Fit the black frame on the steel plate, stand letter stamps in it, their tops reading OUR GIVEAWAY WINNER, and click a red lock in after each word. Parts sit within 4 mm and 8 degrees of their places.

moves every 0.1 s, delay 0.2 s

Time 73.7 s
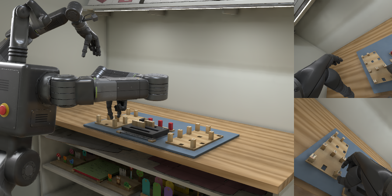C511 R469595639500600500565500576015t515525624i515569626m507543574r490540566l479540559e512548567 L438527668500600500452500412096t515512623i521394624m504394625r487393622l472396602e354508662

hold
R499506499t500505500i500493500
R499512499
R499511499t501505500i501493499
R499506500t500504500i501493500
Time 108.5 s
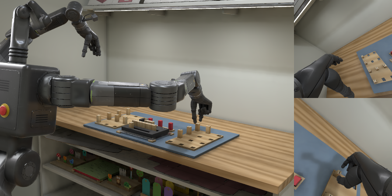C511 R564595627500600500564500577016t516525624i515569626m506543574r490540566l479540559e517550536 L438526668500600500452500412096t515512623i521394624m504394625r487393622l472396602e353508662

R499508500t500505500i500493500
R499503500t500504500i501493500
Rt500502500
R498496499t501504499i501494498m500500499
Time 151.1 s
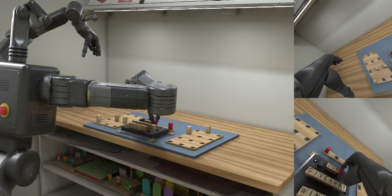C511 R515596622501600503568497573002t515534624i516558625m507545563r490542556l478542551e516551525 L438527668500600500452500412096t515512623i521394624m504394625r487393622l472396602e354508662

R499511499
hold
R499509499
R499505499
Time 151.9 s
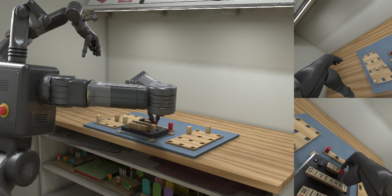C511 R515596622501600503568497573002t515534624i516558625m507545563r490542556l478542551e516551525 L438527668500600500452500412096t515512623i521394624m504394625r487393622l472396602e354508662

R499500500t503527489i505473487r500501500
Rt501510497i502490497r500501500
Rt500499500i500501500r500499500
R499500500t500499500i500501500r500499500
Rt500499500i499502500
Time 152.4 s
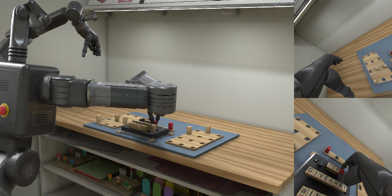C511 R515596622501600503568497573004t515533624i516559626m507545563r490543556l478542551e516550525 L438526668500600500452500412096t515512623i521394624m504394625r487393622l472396602e354508662

R499499499t500499500i499502500
Rt500496500i499506500m500500502r500500501l500499501
R499497500t501493500i500507500r500498503l500498504
R500492501t501495500i500506500m500499507r500499506l500499503
R500487501m500499504r500499504l501499505
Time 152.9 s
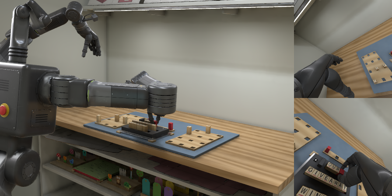C511 R515596622501600503568497573009t514530624i515562626m507545563r490542556l478541551e516550525 L438527668500600500452500412096t515512623i521394624m504394625r487393622l472396602e354508662

R502484502m499499506
R506485503499499500500m499500505r500500502l501499504
R516490507499498500500m500500505r500500502l500500502
R527495512499498500500m500500502r500500502l500500502
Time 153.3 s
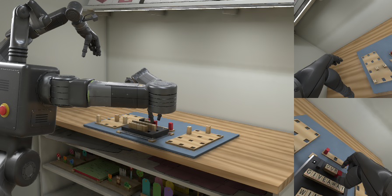C511 R516592623501600503568497573016t515525624i515568626m507544569r490540562l479539557e516550526 L438526668500600500452500412096t515512623i521394624m504394625r487393622l472396602e353508662

R533501515499498500500t500501500m500500501r500500502
R534505515r500500502
R525511511499498500500
R515513506r500500501
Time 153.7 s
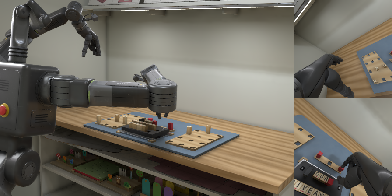C511 R526591627500600501566499575016t515525624i515569626m506543574r490540564l478539559e517549529 L438526668500600500452500412096t515512623i521394624m504394625r487393622l472396602e354508662

R505510502500499500500
hold
hold
R499498499
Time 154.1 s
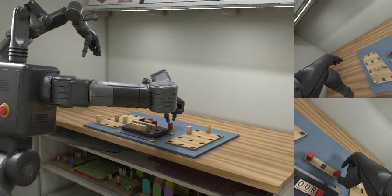C511 R534596630500600500565500576015t515526624i515569626m506543574r490540566l478539560e517551532 L438527668500600500452500412096t515512623i521394624m504394625r487393622l472396602e353508662

hold
R499502499t500504500i500494500
R499509500
R498512500t500504500i500494500
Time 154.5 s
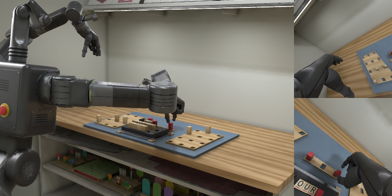C511 R534596630500600500565500576015t515526624i515568626m506543574r490540566l478539560e517551532 L438526668500600500452500412096t515512623i521394624m504394625r487393622l472396602e353508662

R498509500t499504500i500494500
R499503500t500503500i501494500
Rt500503500i501493499
Rt501506498i501492497
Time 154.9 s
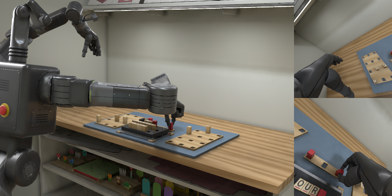C511 R534600630500600500565500576006t515531624i516560626m506543574r490540566l478539560e517552532 L438527668500600500452500412096t515512623i521394624m504394625r487393622l472396602e353508662

Rt502521493i503480492m500500498r500501498l501500498
R498496499t504533485i506469483m500500497r500500497
R498489499500501500500t504536483i507466481m500500497r500500497l501500497
R498478499t505536483m500500497r500500497
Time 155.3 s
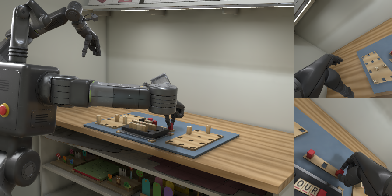C511 R534600630500600500565500576003t515532624i516557625m506544573r490541565l479539559e517552532 L438527668500600500452500412096t515512623i521394624m504394625r487393622l472396602e353508662

R498468499500501500500i507466480m500500497r500500497l501500497e500489502
R492466491500501500500m500500497r500500497
R482471476500502500500m500500497r500500497l500500498
R474482463m500500497r500501497l500500498
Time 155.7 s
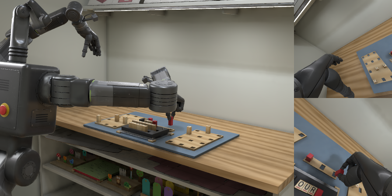C511 R533591630500600500566500575002t515533624i516557625m506544569r490540561l479539555e517550532 L438526668500600500452500412096t515512623i521394624m504394625r487393622l472396602e353508662

R470491458500502500500
R471497461m500500497r500501498l500501498
R475499467499501500500
R482499477
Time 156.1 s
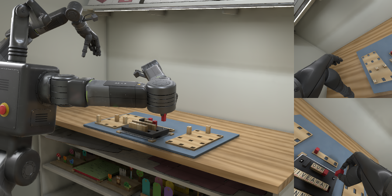C511 R523585615500600501568499573002t515533624i516557625m506544566r490541558l479539553e515548521 L438526668500600500452500412096t515512623i521394624m504394625r487393622l472396602e353508662

R490500489m500501498r499501499l500501499
hold
hold
hold
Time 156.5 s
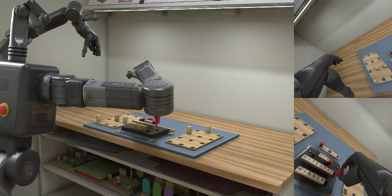C511 R517585608500600500568500573003t515533624i516557625m506545563r490542556l478541551e513548512 L438526668500600500452500412096t515512623i521394624m504394625r487393622l472396602e353508662

R499506500
R499513501500501500500
R498516501
R497512502
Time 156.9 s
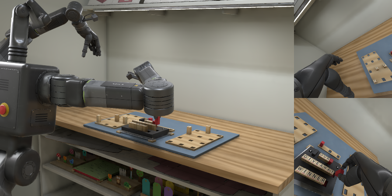C511 R517587608500600500568500573003t515533624i516557625m506545562r490542556l478541551e513548512 L438527668500600500452500412096t515512623i521394624m504394625r487393622l472396602e353508662

R497508501
R498506500
R499506500
R499507500
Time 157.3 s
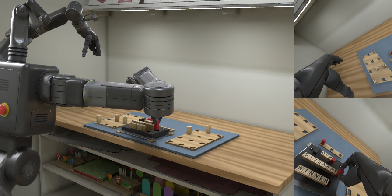C511 R517592609500600500569500573003t515533624i516557625m506545562r490542556l478541551e513549512 L438527668500600500452500412096t515512623i521394624m504394625r487393622l472396602e353508662

hold
R499501499
R499499499501500500500
Rt506535483i507466481r500501499l500501500
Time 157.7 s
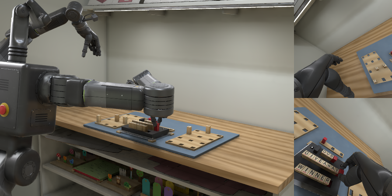C511 R517595609500600500569500573003t515533624i516557625m506545562r490542556l478541551e513549512 L438527668500600500452500412096t515512623i521394624m504394625r487393622l472396602e353508662

hold
hold
R499502500
R499505500
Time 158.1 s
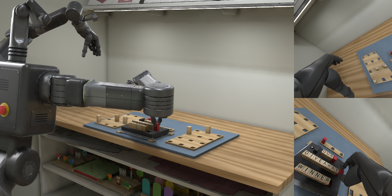C511 R517595609500600501569500573003t515533624i516557625m506545562r490543556l478542551e513549512 L438527668500600500452500412096t515512623i521394624m504394625r487393622l472396602e353508662

R499507500
R499507500
R499509499
R499511499
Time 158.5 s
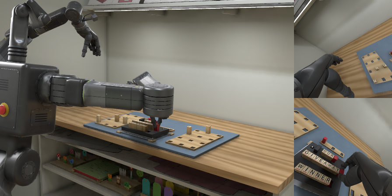C511 R517596609500600501569499573003t515533624i516557625m506545562r490543556l478542551e513549512 L437526668500600500452500412096t515512623i521394624m504394625r487393622l472396602e353508662

hold
Rt505534483i508465480
R499505499
R499501499
R499500500
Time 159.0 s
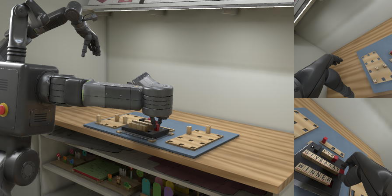C511 R517596609500600502569498573003t515533624i516557625m506545562r490543556l478542551e513549512 L437526668500600500452500412096t515512623i521394624m504394625r487393622l472396602e354508662

hold
hold
R499501499
hold
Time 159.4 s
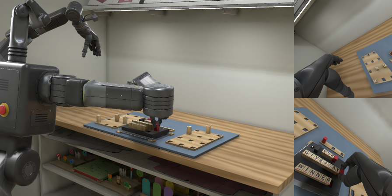C511 R517596609500600501569500573003t515533624i516557625m507545562r490543556l478542551e513549512 L438527668500600500452500412096t515512623i521394624m504394625r487393622l472396602e354508662

Rt502519493i503481492
R499500500t499500500i500499500
Rt500499500i500501500
Rt500499500i500502500
R499500499t501499500i500502500
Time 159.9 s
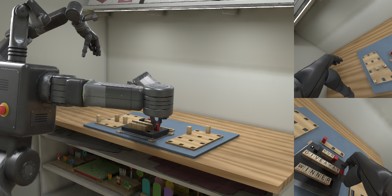C511 R517596609500600501569500573005t514531624i516558626m507545562r490543556l478542551e513549512 L438526668500600500452500412096t515512623i521394624m504394625r487393622l472396602e353508662

R499499499t501498500i500502500
Rt500493500i499508500m500499504r500499504l501498502
R498498499t500494500i499508500l500499503
R498494499t500498500m500499507r500498506l501498505
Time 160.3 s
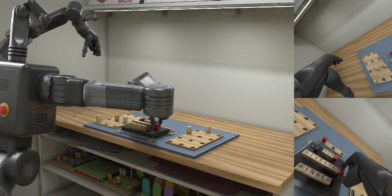C511 R517596609500600501569500573009t515529624i516561626m507545562r490543556l478542551e513549512 L438527668500600500452500412096t515512623i521394624m504394625r487393622l472396602e353508662

R498489499r500499504l500499504
R498485502m500500503r500500504
R497483508500499500500m500500502r500501503l500500502
R496486521m500500502r500500502
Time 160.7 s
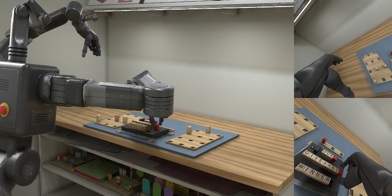C511 R517594608500600501569500573016t515525624i515568626m507543570r490541562l478540556e513549512 L438526668500600500452500412096t515512623i521394624m504394625r487393622l472396602e353508662

R493492536500498500500m500500502r500500502l501500502e510499539
R491499549m500500502e510499553
R491500555500498499500m500500502r500499501e507500559
R490501558m500500502e504501559
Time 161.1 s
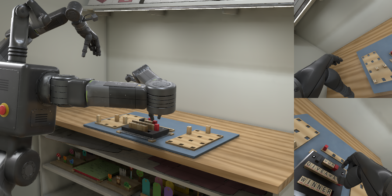C511 R515590619499600500567500574015t515525624i515568626m507543572r490541565l478540559e515549521 L438527668500600500452500412096t515512623i521394624m504394625r487393622l472396602e353508662

R490502557500499499500
R491506549500499500500
R493512535500498500500
R496514518
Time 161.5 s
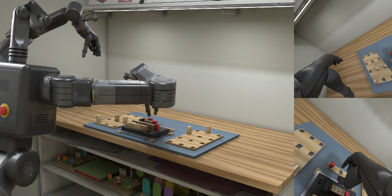C511 R512591643500600500566501575015t515525624i515568626m507543574r490540566l479540559e517549545 L438527668500600500452500412096t515512623i521394624m504394625r487393622l472396602e354508662

hold
R499501500
hold
hold
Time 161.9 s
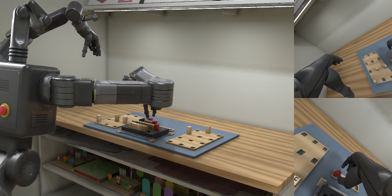C511 R511595649500600499565501576015t515525624i515568626m507543574r490540566l479540559e516551554 L438526668500600500452500412096t515512623i521394624m504394625r487393622l472396602e354508662

R499505500t500502501i500496500
R499511500t500504501i500494500
R499512500t500505500i500494500
R499507500t500506500i501494500
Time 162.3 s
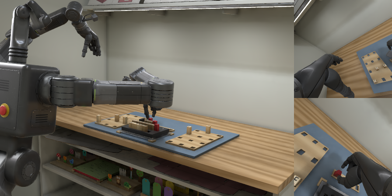C511 R511597650500600500565500576013t515526625i515566626m507543574r490540566l479540559e516551554 L438527668500600500452500412096t515512623i521394624m504394625r487393622l472396602e354508662

Rt500506500i501494500
Rt500505500i501494500
Rt501507498i501492498
R499498499t502521492i503479491m500500498r500501498l500500498
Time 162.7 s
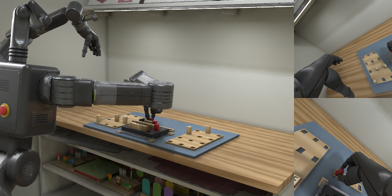C511 R511600650500600500565500576005t515532625i516560626m507543574r490540566l479540559e516553554 L438527668500600500452500412096t515512623i521394624m504394625r487393622l472396602e354508662

R499493499t504533484i506468482m500500497r500500497
R499485499501501500500t505537482i508466480m500500497r500500497l501500497
R498475500t505537482i507465480m500500497r500500497
R498468496500501500500m500500497r500500497l501501498e500486500
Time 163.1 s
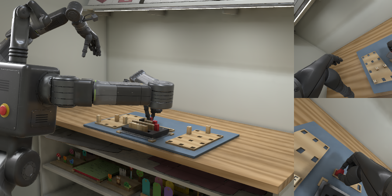C511 R511599650500600500565500576002t515534624i516558625m507543572r490540564l479540557e516553554 L438527668500600500452500412096t515512623i521394624m504394625r487393622l472396602e354508662

R498468483m500500497r500500497l500500498e502485488
R498473467500501499500i507465480m500500497r500500497l500500498
R497485454500501500500
R496494449500501500500t507537481m500500497r500501497l500501498
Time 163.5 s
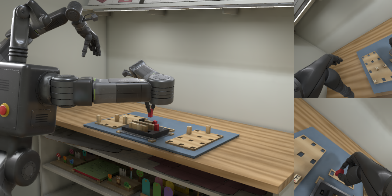C511 R511587645500600500566500575002t514534624i517558625m507543568r490540560l479540554e516548552 L438527668500600500452500412096t515512623i521394624m504394625r487393622l472396602e354508662

R496499447
R496499448499501500500
R496499449m500501498r500501499l500501499
R496499451499501500500
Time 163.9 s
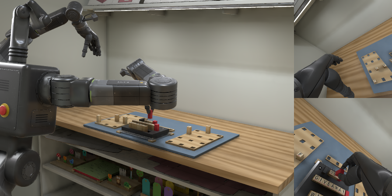C511 R509585625500600501567499574002t514534624i516558625m507543565r490541557l478541552e517548534 L438526668500600500452500412096t515512623i521394624m504394625r487393622l472396602e354508662

R496500458500501500500
R497499467t507536482r499501499
R498499482
R498499494499501501500
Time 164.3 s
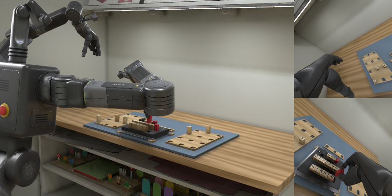C511 R508585606501600501568499573002t514534624i516558625m507545563r490542556l478542551e513548514 L438526668500600500452500412096t515512623i521394624m504394625r487393622l472396602e354508662

hold
R499499500
hold
R499502499
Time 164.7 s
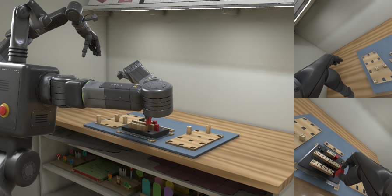C511 R508585603500600500569500573002t514534624i516558625m507545563r490542556l478542551e512548510 L438527668500600500452500412096t515512623i521394624m504394625r487393622l472396602e354508662

R499510499502500499500
R498515500
R497514501
R497510502
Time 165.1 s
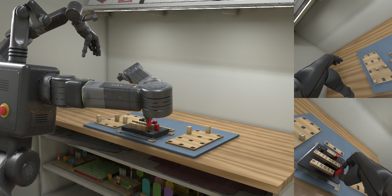C511 R508588603500600502569499572002t514534624i516558625m507545563r490542556l478542551e512548509 L438527668500600500452500412096t515512623i521394624m504394625r487393622l472396602e354508662

R497507501
R498506500
R498507500
R499506499
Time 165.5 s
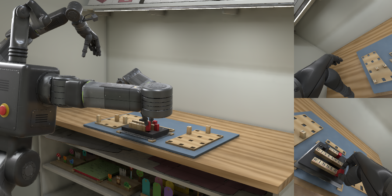C511 R507592604500600502569498573002t514534624i516558625m507545563r490542556l478542551e511549508 L438527668500600500452500412096t515512623i521394624m504394625r487393622l472396602e354508662

hold
hold
R499499500
hold
hold
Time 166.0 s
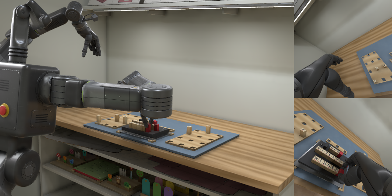C511 R507595604500600502569498573002t514534624i516558625m507545563r490542556l478542551e511549508 L438527668500600500452500412096t515512623i521394624m504394625r487393622l472396602e354508662

hold
R499502500
R499505500
R498507499t508537481r500501500
R498506499
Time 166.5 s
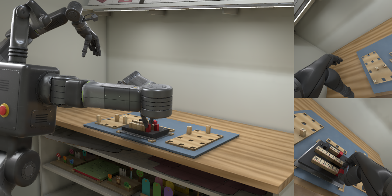C511 R508595604500600502569498573002t514534624i516558625m507545563r490542556l478542551e511549508 L438527668500600500452500412096t515512623i521394624m504394625r487393622l472396602e354508662

R499509499
R499510499
R499510499
R499509499t505536482
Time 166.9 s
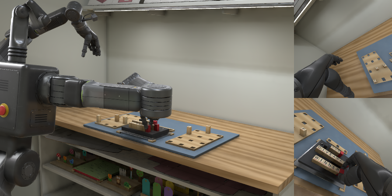C511 R507596604501600503569497573002t515534624i516558625m507545563r490543556l478542551e511549508 L437526668500600500452500412096t515512623i521394624m504394625r487393622l472396602e354508662

R499504499
R499500499
R499500500
hold
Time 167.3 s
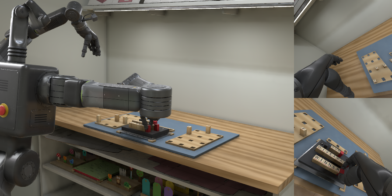C511 R507596604501600503569497573002t514534624i516558625m507545563r490543556l478542551e511549508 L437527668500600500452500412096t515512623i521394624m504394625r487393622l472396602e354508662

hold
hold
hold
R499500500t502520493i503481492
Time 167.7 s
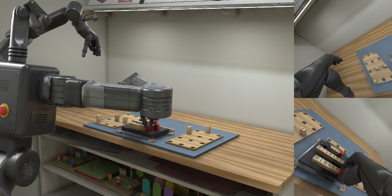C511 R507596604501600502569498573002t514534624i516558625m507545563r490543556l478542551e511549508 L438526668500600500452500412096t515512623i521394624m504394625r487393622l472396602e354508662

Rt500501500i500499500
Rt500499500i500501500
R499500499t500499500i500501500
Rt500499499i500502499
R499499499t501498500i500502500
R498498499t501493500i500509500m500500503r500498503l501498502
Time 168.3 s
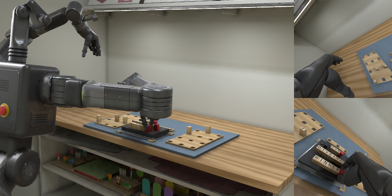C511 R507596604500600502569498573006t514531624i516560626m507545563r490543556l478542551e511549508 L438527668500600500452500412096t515512623i521394624m504394625r487393622l472396602e354508662

R498497499t501493500i499509500m500499504r500497504l500499503
R498492499i499506500m500498505r500498506l501498504
R498487498t500499500m499499507l500499505
R498481498m499500506r500499503
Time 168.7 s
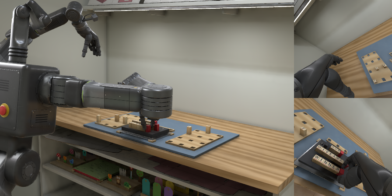C511 R507596604500600502569498573017t515525624i515569625m507544566r490540560l478540554e511549508 L438527668500600500452500412096t515512623i521394624m504394625r487393622l472396602e354508662

R498477497m500501504r500500502l500500503
R497470491r500500502
R496464482m500501502r500500502
R495462471r500500502
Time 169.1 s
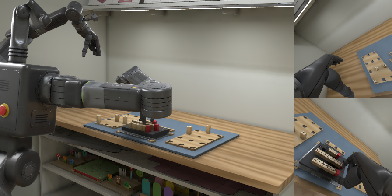C511 R507588603500600502569498573017t515524624i515570626m506543573r490540564l478539559e511549508 L438526668500600500452500412096t515512623i521394624m504394625r487393622l472396602e354508662

R494465464
R494473467
R495480475e490503481
R496489487e495504492
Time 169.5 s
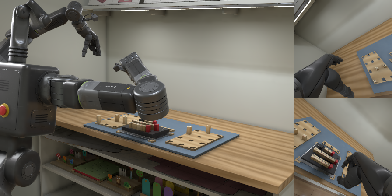C511 R505574591501600502569498572017t515524624i515570626m506544574r490540566l478539559e507547499 L438526668500600500452500412096t515512623i521394624m504394625r487393622l472396602e354508662

hold
hold
R499499500
hold
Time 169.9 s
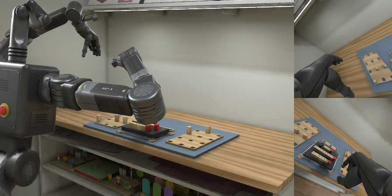C511 R504571586501600502569498573017t515524624i515570626m506544574r490540566l478539559e504548494 L438527668500600500452500412096t515512623i521394624m504394625r487393622l472396602e354508662

hold
hold
hold
hold
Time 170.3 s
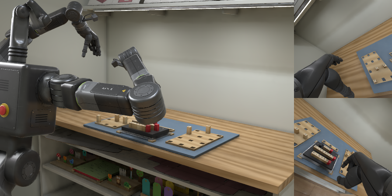C511 R504571586500600502569498573017t515524624i515570626m506544574r490540566l478539559e504548494 L438526668500600500452500412096t515512623i521394624m504394625r487393622l472396602e354508662

hold
hold
hold
hold
